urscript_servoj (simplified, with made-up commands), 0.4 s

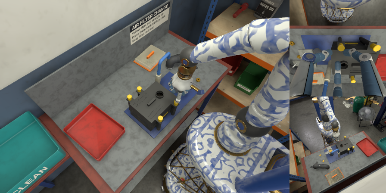R joints 26 3 29 135 -3 42 -55, 355 12 1018, 0 -1 -100, 50 87 0, 34, tips 0 -25 147, 22 12 147, -22 12 147. Torso joints 588. Base. Camera 160 459 1725, 36 -39 -85, -73 -69 1
servoj([0.4569, 0.0470, 0.5135, 2.3620, -0.0465, 0.7352, -0.9589])
rq_move(195)
set_thumb([0.000, -0.025, 0.147])
set_index([0.022, 0.012, 0.147])
set_middle([-0.022, 0.012, 0.147])
set_torso([0.588])
set_base([0.000, 0.000, 0.0000])

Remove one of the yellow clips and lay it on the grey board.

servoj([0.4328, 0.0500, 0.5310, 2.3800, -0.0389, 0.7135, -0.9223])
rq_move(194)
set_index([0.021, 0.013, 0.147])
set_base([0.000, 0.000, 0.0003])
